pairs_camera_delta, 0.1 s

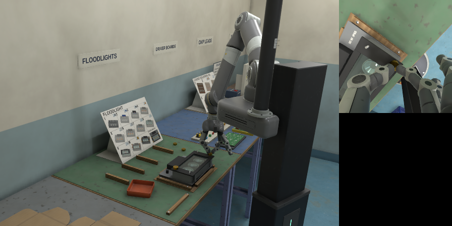R 220 193 1772, -3 95 31, 100 1 7, 2, tips 0 -14 176, 30 95 175, 0 11 179, -30 97 176. Base. Camera 830, 4 -95 -31

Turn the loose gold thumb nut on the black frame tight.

position x=-3 y=+1 z=+2 rotation rx=-0.8 ry=+24.4 rz=+8.2 grip=-2 thumb thumb_x=+0 thumb_y=+19 thumb_z=-9 index index_x=+0 index_y=+0 index_z=+0 middle middle_x=+0 middle_y=-29 middle_z=-16 ring ring_x=+0 ring_y=+0 ring_z=+0 | base forward=+0 left=+0 turn_left=+0.0
